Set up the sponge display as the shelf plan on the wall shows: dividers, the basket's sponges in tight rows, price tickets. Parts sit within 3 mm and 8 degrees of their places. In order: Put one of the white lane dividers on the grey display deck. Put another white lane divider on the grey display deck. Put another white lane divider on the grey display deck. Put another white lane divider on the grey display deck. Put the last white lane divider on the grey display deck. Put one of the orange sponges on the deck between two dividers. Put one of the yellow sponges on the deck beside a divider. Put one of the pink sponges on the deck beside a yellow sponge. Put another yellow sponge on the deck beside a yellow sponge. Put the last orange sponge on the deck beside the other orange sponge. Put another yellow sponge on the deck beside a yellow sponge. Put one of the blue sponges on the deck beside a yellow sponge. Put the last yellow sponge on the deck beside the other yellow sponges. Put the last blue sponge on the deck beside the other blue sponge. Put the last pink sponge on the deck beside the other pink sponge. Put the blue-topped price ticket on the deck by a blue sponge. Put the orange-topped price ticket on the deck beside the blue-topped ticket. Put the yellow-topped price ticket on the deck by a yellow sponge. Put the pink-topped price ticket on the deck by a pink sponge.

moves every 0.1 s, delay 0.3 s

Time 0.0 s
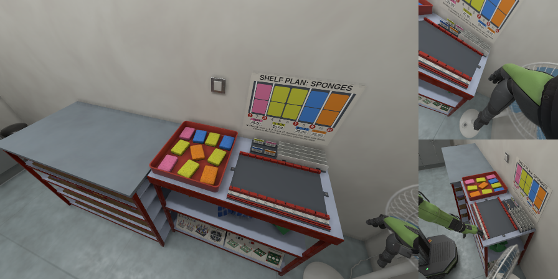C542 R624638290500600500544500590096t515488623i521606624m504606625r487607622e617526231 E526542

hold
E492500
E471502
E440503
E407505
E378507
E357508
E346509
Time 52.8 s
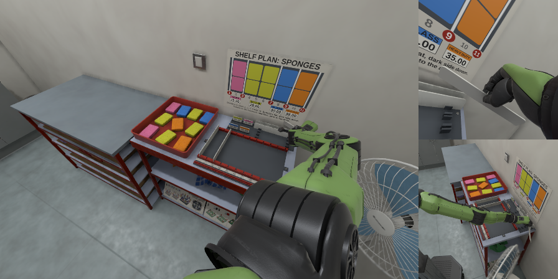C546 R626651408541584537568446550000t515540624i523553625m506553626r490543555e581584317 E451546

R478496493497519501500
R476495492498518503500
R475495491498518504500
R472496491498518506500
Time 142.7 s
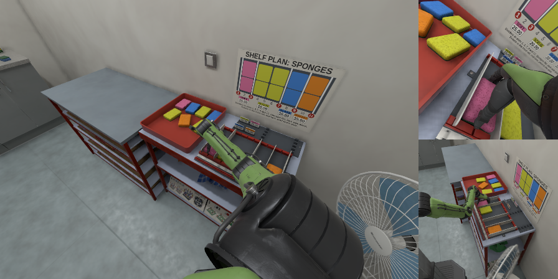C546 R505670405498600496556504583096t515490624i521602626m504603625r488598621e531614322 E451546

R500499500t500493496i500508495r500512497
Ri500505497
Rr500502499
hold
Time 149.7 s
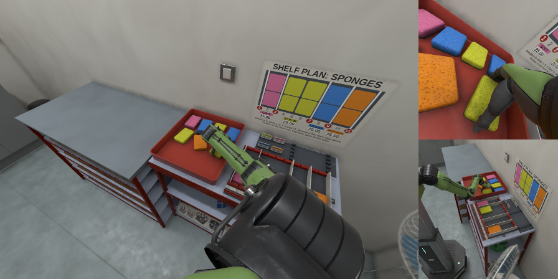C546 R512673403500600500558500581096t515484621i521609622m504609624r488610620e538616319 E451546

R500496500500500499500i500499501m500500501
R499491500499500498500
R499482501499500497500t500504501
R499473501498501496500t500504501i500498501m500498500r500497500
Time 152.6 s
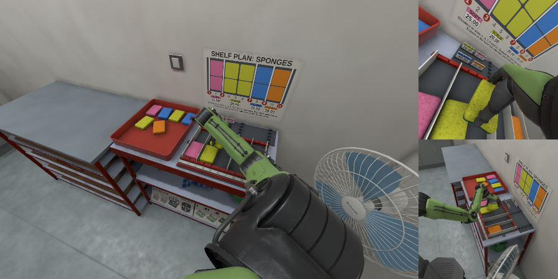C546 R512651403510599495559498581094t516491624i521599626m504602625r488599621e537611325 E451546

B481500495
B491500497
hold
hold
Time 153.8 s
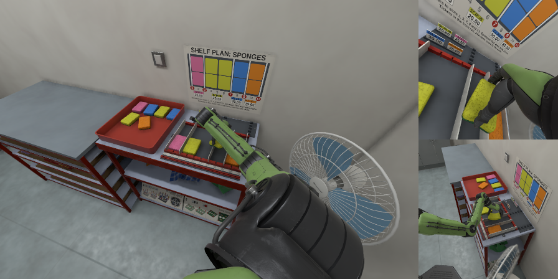C546 R511651403510599495558498582094t516491624i521599626m504602625r488599621e537611325 E451546

R465510495499486503500
R475516496499490503500
R486519497500494502500
R495520498500497502500
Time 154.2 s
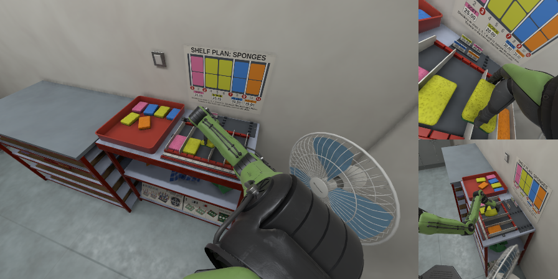C546 R498650402507600496542501591094t516491624i521599626m504602625r488599621e531613324 E451546

R498521498500499502500
R500522499500500502500
R501523500501500502500
R501521500501500502500
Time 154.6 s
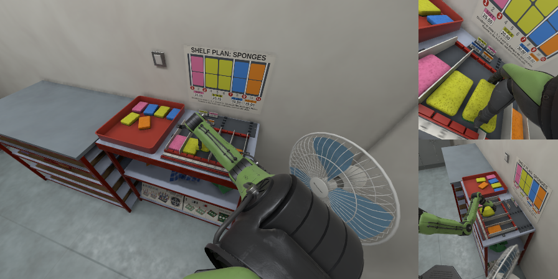C546 R491657401504600495532503595094t516491624i521599626m504602625r488599621e528616322 E451546

R501518499501500502500
R501513499
R500508500500500501500
R500504500t499500499i500505498m500503499r500502500
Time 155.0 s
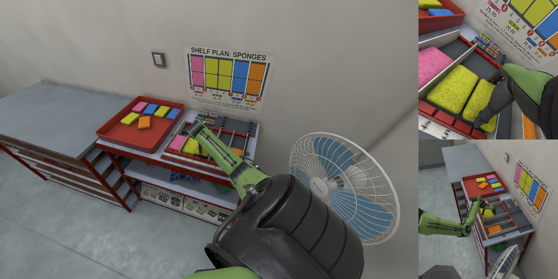C546 R491667401501600496532504595094t516491624i521599626m504602625r488599621e528617319 E451546

Rt499494497i501510496m500508498r500510498
Rt499490495i501515493m500511496r500514497
Rt500492496i501514493r500512496
Ri500511494r500507498
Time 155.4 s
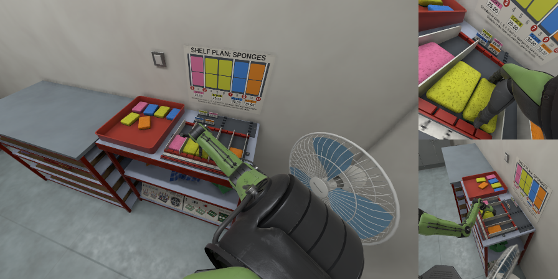C546 R491671401499600496532504595095t516490624i520600626m504602625r488599621e528618319 E451546

Ri500506496r500502499
hold
R500499500t500498499i500502498m500502499r500502499
R499495500i500502497r500502499
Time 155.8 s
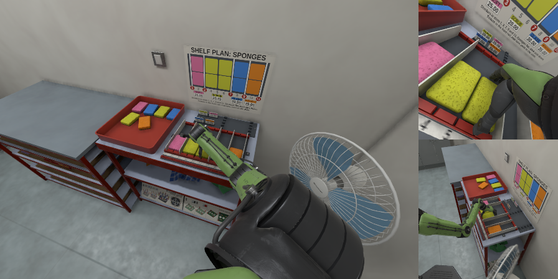C546 R491671401499600496532504595096t515481619i521611622m504613621r487613618e528618319 E451546

R499490500500500499500i500503497
R499481500500500498500
R500474500500500497500
R500473500499500497500
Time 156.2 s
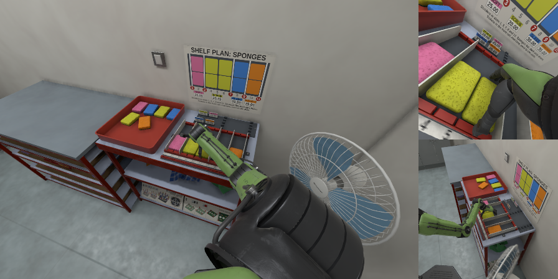C546 R491671401499600496532504595096t515479618i521612622m504615621r487615617e528618319 E451546

R500478500499501498500
R499486500
R500494500500500499500
R500498500
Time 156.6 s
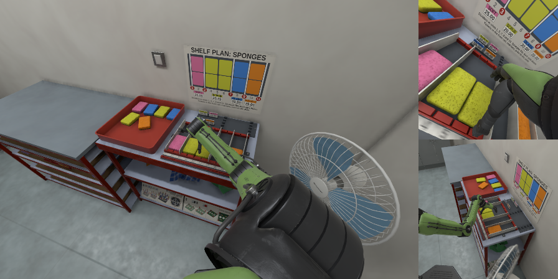C546 R491661401503600496532503595096t515478618i521615618m504615620r487616616e529616321 E451546

hold
hold
hold
hold
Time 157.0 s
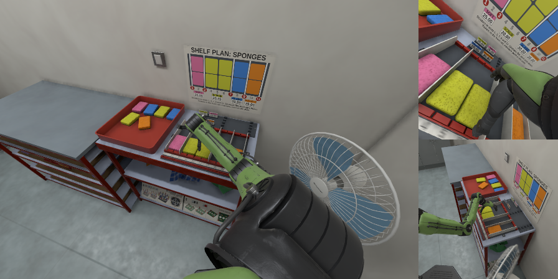C546 R491657401504600496532503595096t515478618i521615618m504615620r487616616e529616322 E451546

R495493505500498500500
R489485512501496500500
R483475521502494501500
R479469526503492501500
R477464528503491501500
R479464526503491501500
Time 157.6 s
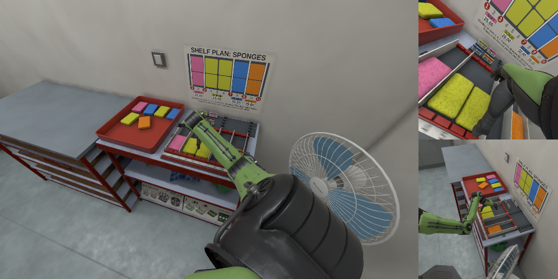C546 R489654403504600496529502596096t515478618i521615618m504615620r487616616e526614323 E451546

R483470522503493501500
R488478515503495501500
R493488508502497501500
hold
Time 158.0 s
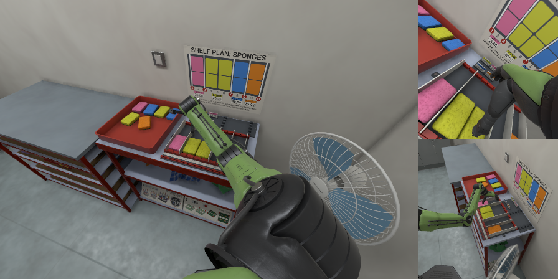C546 R480640415503600500517499598096t515478618i521615618m504615620r487616616e517606330 E451546

hold
hold
B503500501
B511500503
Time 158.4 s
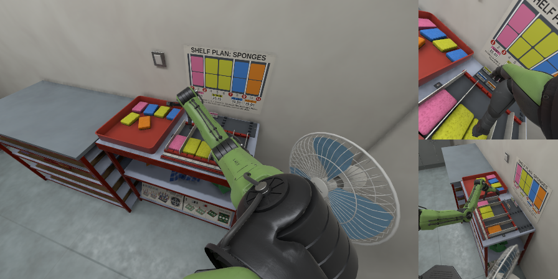C546 R477634419502600503513497599096t515478618i521615618m504615620r487616616e514603333 E451546

B524500506
B537500510
B548501513
B556501515
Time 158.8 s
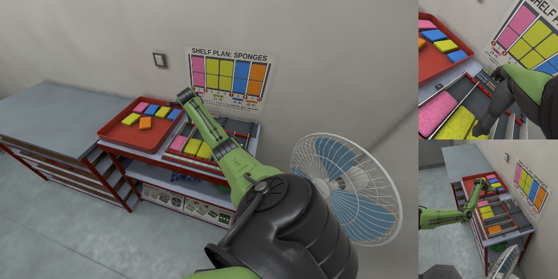C546 R477634419501600503513497599096t515478618i521615618m504615620r487616616e514603333 E451546

B562501516
B565501516
B566501517
B564501516
